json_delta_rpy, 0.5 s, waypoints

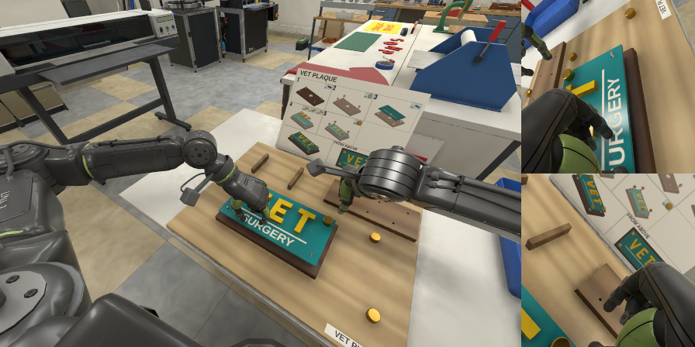R 473 -18 118, 1 0 -100, 99 14 1, 22, tips 15 21 124, 15 72 125, 6 43 74, -10 41 66, -22 39 59. L 364 175 72, 1 0 -100, -19 98 0, 20, tips 15 -23 125, 15 -72 126, 6 -43 74, -10 -40 66, -21 -39 59. Base. Camera 94 33 530, 65 29 -70, 40 -92 0

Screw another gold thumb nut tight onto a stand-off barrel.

{"right": {"position": {"x": 57.0, "y": -29.1, "z": 0.0}, "rotation": {"roll": -0.1, "pitch": 0.2, "yaw": 21.0}, "thumb": {"thumb_x": 0.2, "thumb_y": 0.2, "thumb_z": 0.0}, "index": {"index_x": 0.4, "index_y": 0.4, "index_z": -0.1}, "middle": {"middle_x": -0.1, "middle_y": 0.6, "middle_z": -0.3}, "ring": {"ring_x": 0.0, "ring_y": 0.0, "ring_z": -0.5}, "little": {"little_x": 0.2, "little_y": 0.0, "little_z": 0.1}}, "left": {"position": {"x": -1.8, "y": 1.7, "z": -14.2}, "rotation": {"roll": 0.4, "pitch": 0.6, "yaw": -0.1}, "grip": 0.04, "thumb": {"thumb_x": 0.7, "thumb_y": -6.7, "thumb_z": -1.2}, "index": {"index_x": 1.1, "index_y": 5.6, "index_z": -1.3}, "middle": {"middle_x": -0.1, "middle_y": 0.0, "middle_z": 0.1}, "ring": {"ring_x": -0.1, "ring_y": 0.0, "ring_z": -0.2}, "little": {"little_x": 0.3, "little_y": 0.1, "little_z": 0.1}}}
